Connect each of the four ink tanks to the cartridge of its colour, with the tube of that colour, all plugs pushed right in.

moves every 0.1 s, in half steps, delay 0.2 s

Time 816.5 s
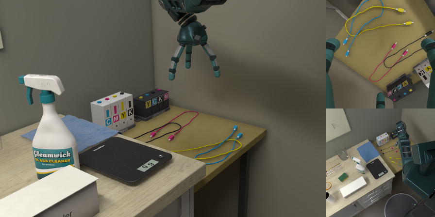C521 R522585555500600500409500541148t500416653i573542653m427542653e529516501

hold
R491502498499498502500t500506500i495497500m505497500
R476506495500494503500t500512500i490494500m510494500e491506496
R458512489501488506500t500511500i490494500m510494500e481526489
R440520483500482510500t500509500i491495500m509495500
R420524473499476514500t500506500i491495500m509495500
R404532461498468516500t500505500i491495500m509495500
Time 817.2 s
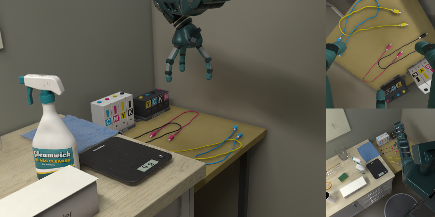C521 R514587553495600500406496533126t500428653i562536653m438536653e526519499

R400534451497464518500t500505500i491495500m509495500
R401534442499464519500t500507500i491495500m509495500
R406534435499462519500t500508500i491495500m510495500
R412534427497460520500t500508500i490494500m510494500
R419532421497460520500t500508500i490494500m510494500
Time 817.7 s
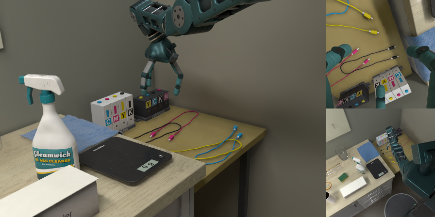C521 R487596539480598494402480502099t500438653i548528653m452528653e517534487

R427532414496460519500t500508500i490494500m510494500
R435528407497460518500t500508500i490494500m510494500
R439526400497460518500t500508500i489494500m511494500
R447526396497460518500t500511500i489494500m511494500
R455524392497460518500t500512500i489493500m511493500
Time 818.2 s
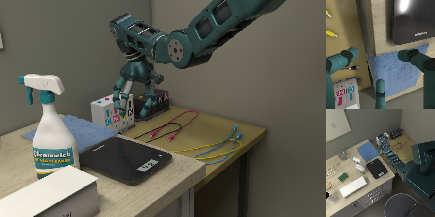C521 R467604514469593481413464466068t500451653i534520653m466519653e515551471

R462522390497460518500t500513500i489494500m511494500
R469520387495460516500t500513499i494497499m506497499
R476516385495460516500t500513499i495497499m505497499
R481514384495460516500t500507499i498499499m502499499
R487514383495458516500t500506497i488493495m512493495
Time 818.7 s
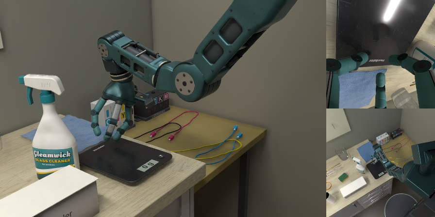C521 R458609486465588467435452441038t500468653i521512653m479512653e517562457

R492512382495460516500t500501500i499499500m501500500
R498508382497460515500t500503501
R501506381497460515500t500501502
R505504382495460516500t500503501
R511502381495460516500t500507497i490494496m510494496
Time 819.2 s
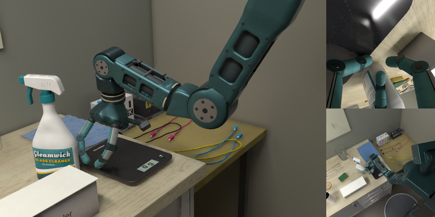C521 R456612450469581450473442423027t500476652i518510652m482510652e527573439

R515498382497458515500t500515493i480489489m520489489
R517496383495458516500t500500501i502501501m498501501
R520494375494456518500t500495503m484509508
R519492353495452516500m472516514
R493502485504502498500t500500501i502501501m465520517 B500500500
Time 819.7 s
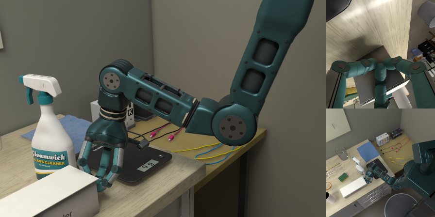C521 R461611427475575439506438421009t500483650i513508650m506497639e535577430

R480512497506512492500m454527522
Rm461523512
Rm473515507
Rm469518509
Rm467519510
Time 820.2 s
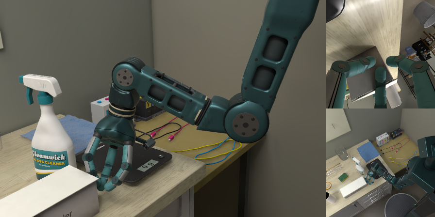C521 R464609427474573437510437423015t500481653i517510652m493504648e538578429

R484514461505492496500m464521510
R485512464m462522510
Rm460523510
R486512465m458524510
Rm456526509
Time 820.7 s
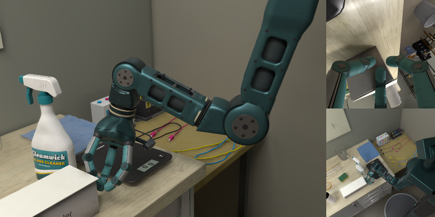C521 R464609427473573437510437423015t500481653i517510652m493504648e539578429

R485510467m455526508
R484510468m454526507
R484508468
R483508470
R484508471
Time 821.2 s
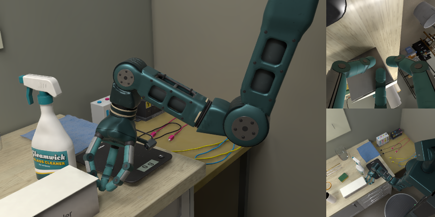C521 R465609428474573437510437423019t500481653i517510652m488507652e540578429

R491506476
R499504482
R509498492
R518490503m464521502
R528478516m469518502
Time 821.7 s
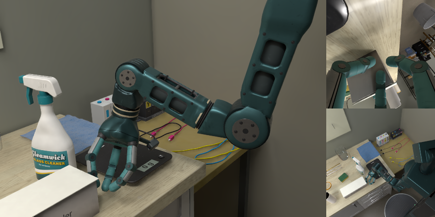C521 R467610429475573437510437423026t500481653i517510652m478513655e542578430

R535470526m476514501
R535466531m487508500
R531466533m504498500
R523470527m525485497
R514476518m529483496
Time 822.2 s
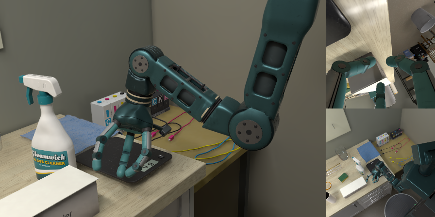C521 R476603434476574437512438422046t500481653i517510652m452527657e544579431

R507488508m523486496
Rm512493497
R501500498
hold
R498500496t500497500i502501500m499501499
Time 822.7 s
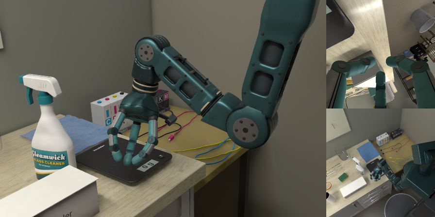C521 R478599437477574438512438422023t500481653i517510652m482510653e544579432

R497498483500492503500
R499494467501484506500m498501500
R501492448500474510500
R499490427500466513500
R503486402500456517500
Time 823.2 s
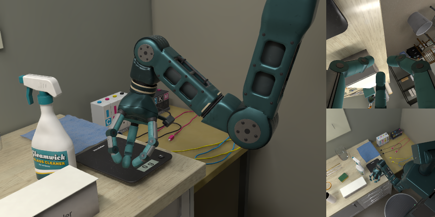C521 R478599432480574436520439423027t500478653i519511652m481511652e544579431

R506482385499450522500
R508482379497450520500
R509482377497450520500
R507482376495450521500
R506480378493452520500
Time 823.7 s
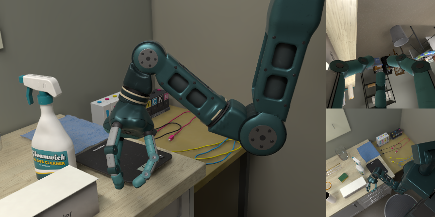C521 R480594403496572431560446441028t500478653i519511652m481511652e547579426

R503480378491454518500
R500482378491456518500
R500484393491460516500
R499484410492466511500
R501486431493474510500
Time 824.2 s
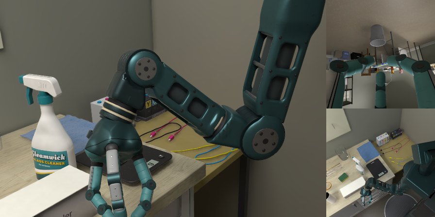C521 R482590370515569429587457476028t500478653i519511652m481511652e543579420

R504490448494482508500
R505494466495488506500
R503496480498492503500
R502498491
hold
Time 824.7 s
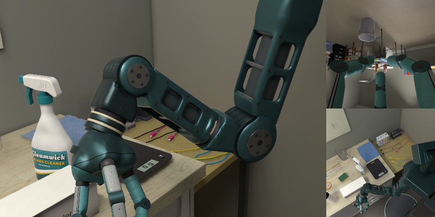C521 R483587355524567430593463496028t500478653i519511652m481511652e537577415

R500500500
hold
B500500499
B500500496
B500500491
B500500485
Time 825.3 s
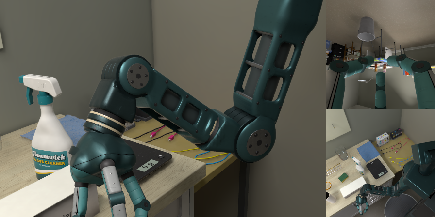C521 R483587354524567430593463497028t500478653i519511652m481511652e537577415

B500500479
B500500473
R499500502 B500500468
B500500463
B500500457
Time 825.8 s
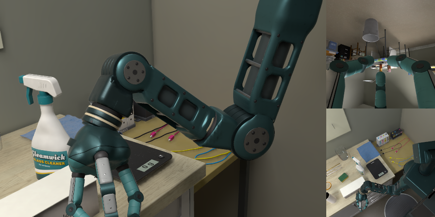C521 R478587363518567428592463489028t500478653i519511652m481511652e537577418

B500500452
B500500447
R502500501 B500500443
B500500439
B500500435
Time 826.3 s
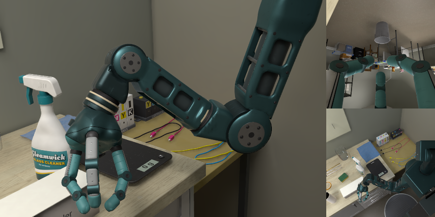C521 R471587380506567426589463474028t500478653i519511652m481511652e538577424

R499500502 B500500431
B500500428
B500500425
B500500423
B500500420
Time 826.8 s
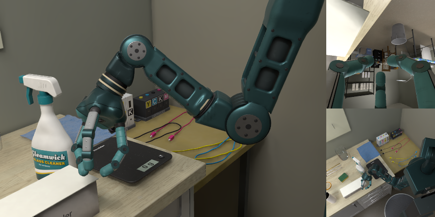C521 R465587412485567427578463450028t500478653i519511652m481511652e542577436

B500500417
B500500416
B500500415
B500500414
B500500414
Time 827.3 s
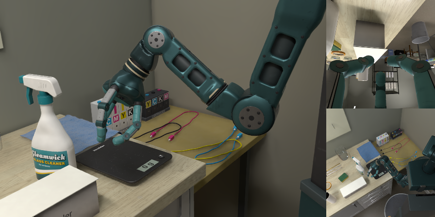C521 R469587446463567435559463428028t500478653i519511652m481511652e550577445

B500500414
B500500414
B500500415
B500500417
B500500418
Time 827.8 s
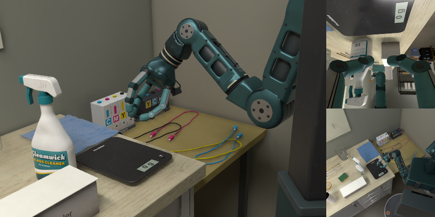C521 R485587479445567450533463413028t500478653i519511652m481511652e561577452

B500500420
B500500423
B500500427
B500500430
B500500433
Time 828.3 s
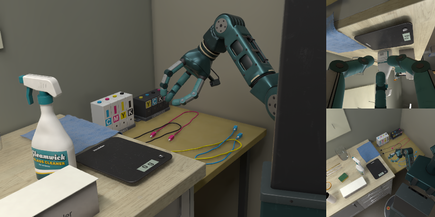C521 R505587501434567467508463408028t500478653i519511652m481511652e571577455

B500500436
B500500440
B500500445
B500500450
R498500499 B500500456
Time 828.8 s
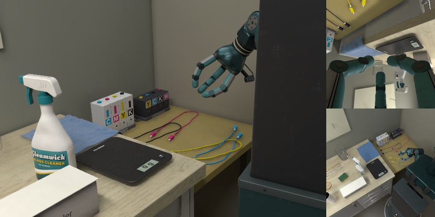C521 R530587517427567486484463409028t500478653i519511652m481511652e582577455

B500500461
B500500466
B500500471
B500500476
B500500482
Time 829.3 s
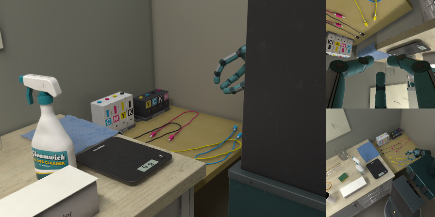C521 R544587522426567495472463412028t500478653i519511652m481511652e587577454

R498500499 B500500488
hold
B502500502
B506500511
B512501522
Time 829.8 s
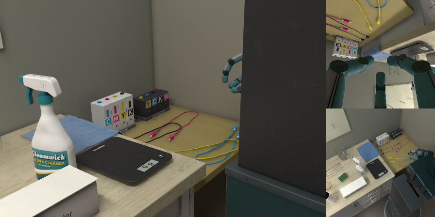C521 R549587523426567499468463413028t500478653i519511652m481511652e589577453

R500500503 B518501534
B523501543
B528502551
B532502559
R499500502500498500500 B536502565
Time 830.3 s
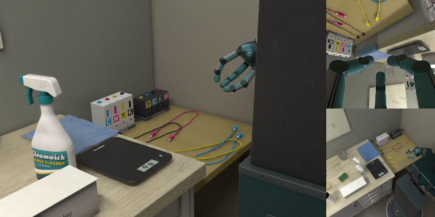C521 R541587527427567489480463409028t500478653i519511652m481511652e591577463

B539503570
B541503576
R499502502 B542503577
B543503577
B543503578
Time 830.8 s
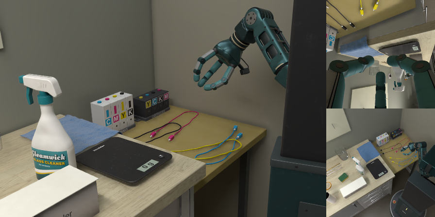C521 R527587530432567471503463407028t500478653i519511652m481511652e590577478

B541503576
B539503573
B537503568
B533503560
B529502552
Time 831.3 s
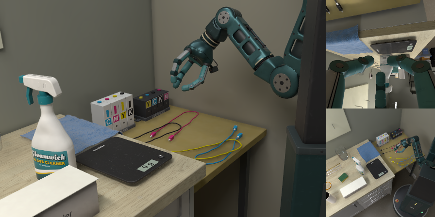C521 R507587529444567451532463413028t500478653i519511652m481511652e583577501

R501500498 B524502542
B519501534
R501498498 B514501524
R501498498 B508501515
hold
